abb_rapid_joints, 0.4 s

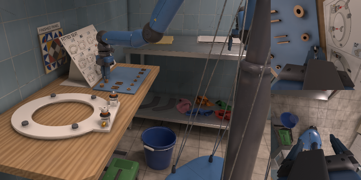R joints 50 -8 118 0 -110 -15, 270 -442 112, 0 0 -100, -57 -82 0, 94. L joints 19 23 63 0 -86 92, 544 379 24, 0 0 -100, 93 37 0, 16. Torso joints 831. Base. Camera -577 928 509, 75 -50 -42, -56 -83 -2
T_ROB_R: MoveAbsJ [50.1,-8.3,118.4,0.0,-110.0,-15.4], vmax, fine, tool0;
T_ROB_R: g_MoveTo 94.0;
T_ROB_L: MoveAbsJ [19.4,23.4,62.6,-0.2,-86.0,92.2], vmax, fine, tool0;
T_ROB_L: g_MoveTo 16.1;
Set_torso [831.1];
Set_base [0.0,0.0,0.0];

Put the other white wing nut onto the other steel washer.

T_ROB_R: MoveAbsJ [50.1,-8.4,118.5,0.0,-110.0,-15.5], vmax, fine, tool0;
T_ROB_L: MoveAbsJ [21.3,19.2,74.1,-0.2,-93.2,96.3], vmax, fine, tool0;
T_ROB_L: g_MoveTo 0.0;
Set_base [-0.1,0.1,0.0];
